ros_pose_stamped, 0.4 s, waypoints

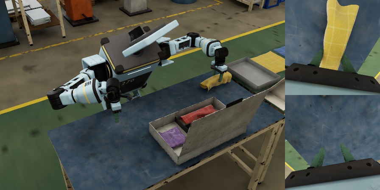R 402 -294 176, 0 0 -100, 97 -25 0, 51. L 310 569 67, -1 0 -100, -100 0 1, 54. Base. Camera 1538 -818 1272, -68 42 -61, 53 85 -1
right_pose: {position: {x: 0.4020, y: -0.2941, z: 0.1756}, orientation: {x: 0.791, y: 0.611, z: 0.001, w: 0.001}}
right_gripper: {position: 0.0510}
left_pose: {position: {x: 0.3099, y: 0.5695, z: 0.0669}, orientation: {x: 0.709, y: -0.705, z: -0.002, w: 0.002}}
left_gripper: {position: 0.0540}
base: {forward: 0.0000, left: 0.0000, turn_left: 0.000}

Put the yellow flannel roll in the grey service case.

right_pose: {position: {x: 0.4019, y: -0.2942, z: 0.1757}, orientation: {x: 0.791, y: 0.611, z: 0.001, w: 0.001}}
left_pose: {position: {x: 0.3105, y: 0.5694, z: 0.0694}, orientation: {x: 0.708, y: -0.706, z: -0.002, w: 0.001}}
left_gripper: {position: 0.0440}
base: {forward: -0.0001, left: -0.0002, turn_left: 0.000}
